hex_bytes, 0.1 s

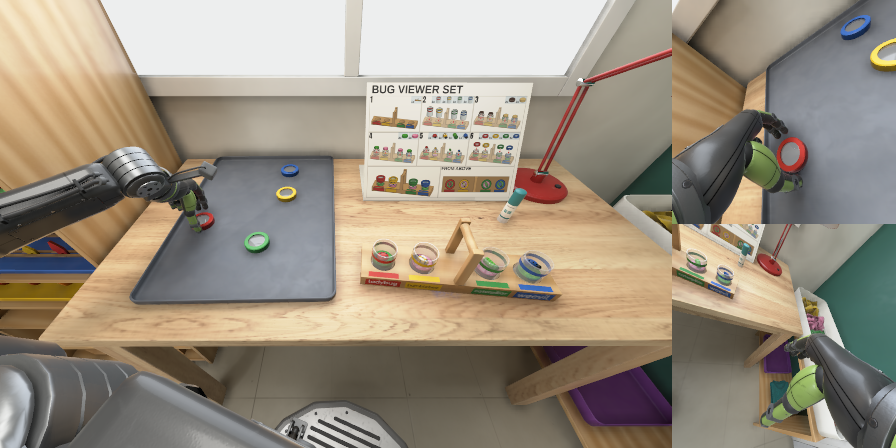R 498 269 -75, 0 100 0, 47 0 88, 96, tips 15 -12 123, 21 106 124, 4 106 125, -13 107 122, -28 104 102. L -341 417 448, 0 100 1, 28 1 -96, 68, tips 15 -5 125, 24 -88 125, 7 -88 125, -10 -40 66, -21 -39 60. Base. Head 20 45. Camera 1188, 0 70 71, 100 0 0

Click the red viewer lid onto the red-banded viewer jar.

8008008008008008000008008008008008008008008008008008008008008008007F97F481580080080049B800800800800800800800800800800800800800800800800800800800800
